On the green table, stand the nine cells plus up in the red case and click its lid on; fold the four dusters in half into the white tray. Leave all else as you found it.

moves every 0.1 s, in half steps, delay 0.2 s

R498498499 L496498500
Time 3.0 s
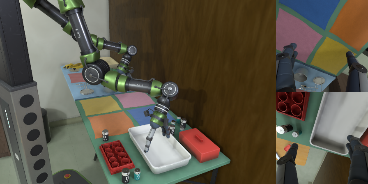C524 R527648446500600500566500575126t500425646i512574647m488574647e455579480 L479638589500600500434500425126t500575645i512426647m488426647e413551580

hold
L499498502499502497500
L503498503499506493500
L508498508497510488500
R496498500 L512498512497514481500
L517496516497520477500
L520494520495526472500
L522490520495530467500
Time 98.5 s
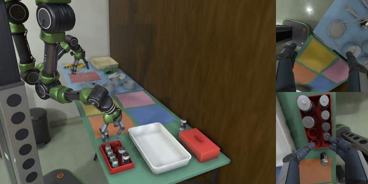C524 R478656466495600497409495460037t500473646i512526646m488526646e390613500 L398626629500600500552500585126t500575645i512426647m488426647e336617564

R616498555503498497500
R616498555
R615496557502498496500
R613496556
R613496556502498496500
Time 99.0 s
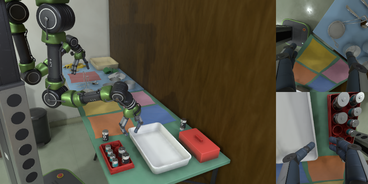C524 R501655478496600498409496459037t500473646i512526646m488526646e407616489 L398626629500600500552500585126t500575645i512426647m488426647e336617564

R614496554
R616496555502498496500
R616496555502498496500
R613496556
R613496556502498496500
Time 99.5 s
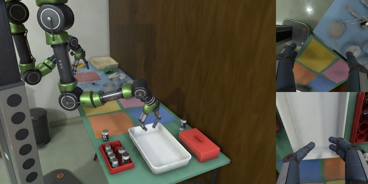C524 R523655488497600499409497458037t500473646i512526646m488526646e424616487 L398626629500600500552500585126t500575645i512426647m488426647e336617564

R613496556
R613496556502498496500
R614496554502498496500
R611496555
R606500553502498496500
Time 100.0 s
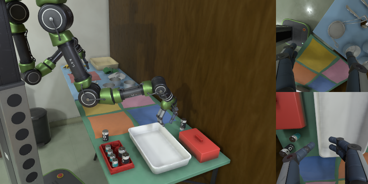C524 R550655501498600499410498456037t500473646i512526646m488526646e451609489 L398626629500600500552500585126t500575645i512426647m488426647e336617564

R586508544
R563518532
R536520518
R519520511
R507512503
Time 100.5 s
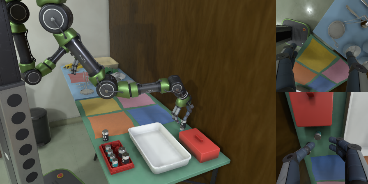C524 R569657510499600500411499455037t500473646i512526646m488526646e468600493 L398626629500600500552500585126t500575645i512426647m488426647e336617564

hold
hold
hold
hold
hold
R496496500
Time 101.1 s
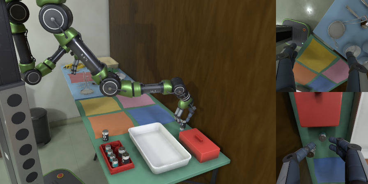C524 R571659511500600500410500455037t500473646i512526646m488526646e469599493 L398626629500600500552500585126t500575645i512426647m488426647e336617564

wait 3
R497506501
R497518501
R497534501
R498546499
R496546498
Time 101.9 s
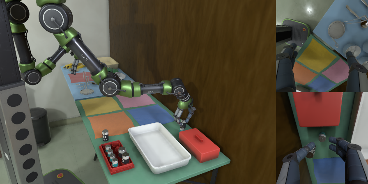C524 R571662511500600500410500455037t500473646i512526646m488526646e469599493 L398626629500600500552500585126t500575645i512426647m488426647e336617564

R496540498
R498530499
R498520499
R498512499
hold
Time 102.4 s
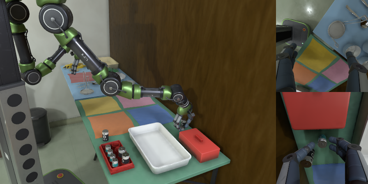C524 R571670511500600500410500455037t500473646i512526646m488526646e470599493 L398626629500600500552500585126t500575645i512426647m488426647e336617564

hold
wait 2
Rt500509500i500492500m500492500
Rt500503499i500499500m500499500
Rt500507498i500495499m500495499
Rt500505500i500495500m500495500
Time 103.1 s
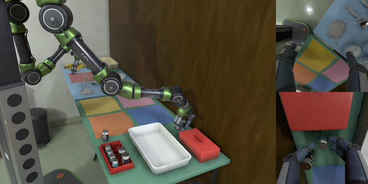C524 R571671511500600500410500455034t500474646i512525646m488525646e470598493 L398626629500600500552500585126t500575645i512426647m488426647e336617564

Rt500503500i500496500m500496500
Rt500503501i500496501m500496501
Rt500504500i500496500m500496500
Rt500501500i500499500m500499500
Rt500506497i500495498m500495498
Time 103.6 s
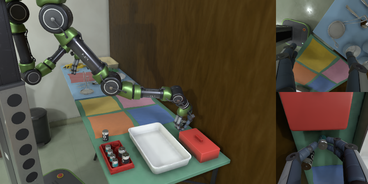C524 R571671511500600500410500455020t500481645i512518647m488519647e470598493 L398626629500600500552500585126t500575645i512426647m488426647e336617564

Rt500512494i500491496m500490496
Rt500516493i500488495m500488495
Rt500514494
Rt500514495i500488496m500487496
hold
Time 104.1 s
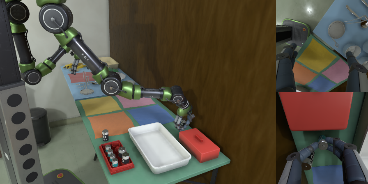C524 R571671511500600500410500455016t500484644i512517646m488517646e470598493 L398626629500600500552500585126t500575645i512426647m488426647e336617564

hold
R496476500
R496452500
R498420499
R496398498
